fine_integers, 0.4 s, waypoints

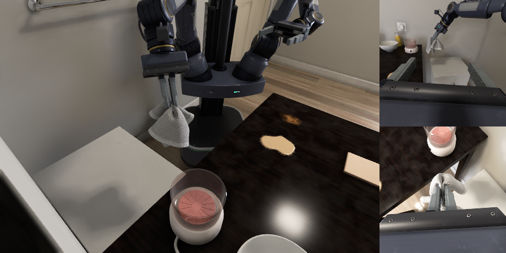R 690 -290 906, 57 13 -81, 22 -98 -1, 8. L 383 88 970, 52 -85 -7, -86 -52 -2, 110. Camera 1146 -288 1213, -76 8 -65, 8 100 2
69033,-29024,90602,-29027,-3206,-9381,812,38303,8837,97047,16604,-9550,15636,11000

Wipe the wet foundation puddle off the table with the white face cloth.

69215,-18418,90929,-28405,-4908,-9234,445,38301,8849,97042,16598,-9554,15645,11000
